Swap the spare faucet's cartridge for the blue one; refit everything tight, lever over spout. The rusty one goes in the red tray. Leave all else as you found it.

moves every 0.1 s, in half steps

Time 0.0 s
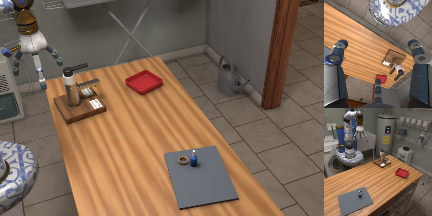C537 R396661520500600500462500593142t500418647i571541647m429541647e323618489

hold
B504501500
B513504500
B525507500
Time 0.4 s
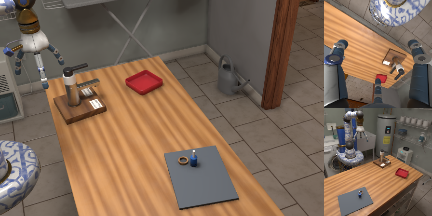C537 R399661522500600500462500593142t500418647i571541647m429541647e325618490

B533509500
B535509500
B531508500
B521505500
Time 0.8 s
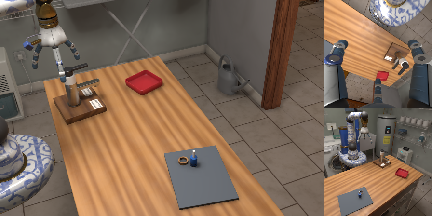C537 R410661531500600500462500593142t500418647i571541647m429541647e336618498

hold
hold
hold
hold
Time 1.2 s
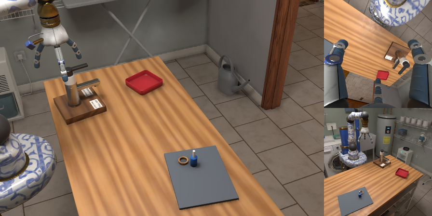C537 R411661531500600500462500593142t500418647i571541647m429541647e338618500

hold
hold
hold
R500502506500512500500t500501500i499500500m501500500
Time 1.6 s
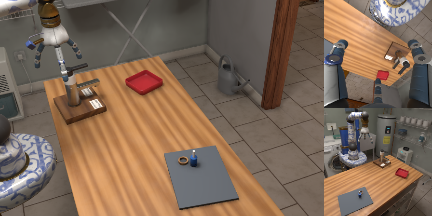C537 R411661531500600500463500593142t500418647i571541647m429541647e338618500

R498504511500524500500t500507500i494497500m506497500
R495508520500530500500t500512500i490494500m510494500
R493510531500530500500t500511500i491494500m509494500
R491514543500532500500t500509499i491495499m509495499
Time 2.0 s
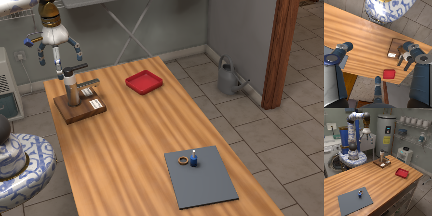C537 R410663536500600500483500599124t500430647i561535647m439535647e338618500

R489518550500530500500t500506500i491495500m509495500
R488520557500530500500t500505500i490495500m510495500
R487522564501530501500t500505500i490494500m510494500
R487522567501530501500t500507500i490494500m510494500
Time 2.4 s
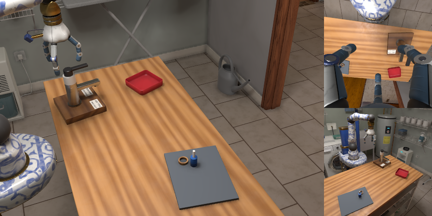C537 R407668549500600500505500600101t500437647i549528647m451528647e341618502

R489522566500530500500t500508500i490494500m510494500
R487522564501530499500t500508500i490494500m510494500
R486524566501530499500t500508500i490494500m510494500
R486524566503530500500t500508500i491495500m509495500
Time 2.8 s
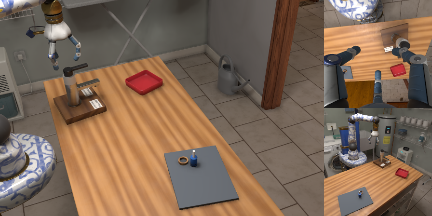C537 R404673562500600499527501596077t500447647i538522647m462522647e347617503

R487526564503530500500t500509500i496497500m504497500
R489530563501530499500t500510500i496498500m504498500
R488534560500530500500i499499500m501499500
R490538556501532501500t500508498i486492496m514492496
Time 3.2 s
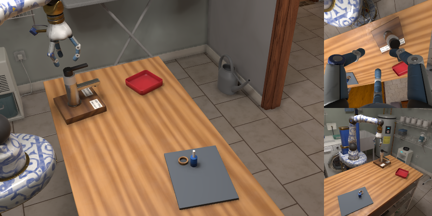C537 R401679575500600499547501588063t500458647i533519647m467519647e357617506

R489542550503532500500t500502500i499499500m501499500
R489542544501530499500t500504499i496498499m504498499
R492540539501530499500t500502501i506503502m494503502
R496536531501530499500i504502501m496502501
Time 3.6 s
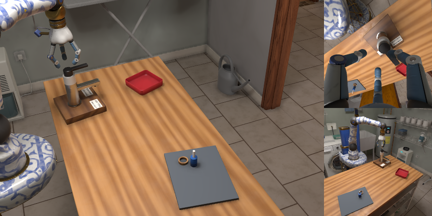C537 R399688584500600499566500576056t500462646i530517646m470517646e366619509

R497532524501530501500
R495526520501530501500
R496522516501530499500
R498514511501530499500
